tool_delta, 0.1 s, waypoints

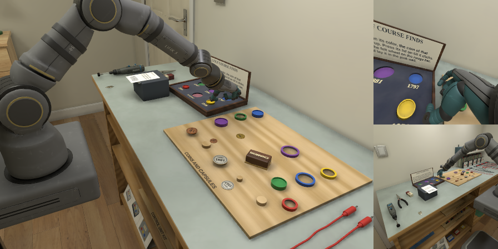R 129 415 887, -7 91 42, 99 0 15, 29, tips 12 10 91, 13 68 91, 5 36 62. Base. Camera 456, 0 50 87, 100 0 0

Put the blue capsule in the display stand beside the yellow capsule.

R434580469492500515501t501500500i500500500m500501499 B499500500
